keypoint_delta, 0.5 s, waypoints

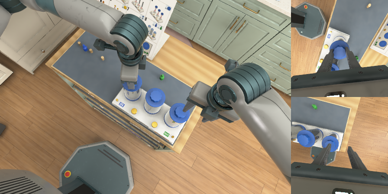R 200 547 119, -1 100 0, 88 1 -48, 62. L -21 582 252, 0 100 0, 6 0 100, 42. Base. Camera 785, 5 95 30, 100 -5 0

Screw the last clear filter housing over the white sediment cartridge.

R500500500 L500502500501500520499500481 B500500500
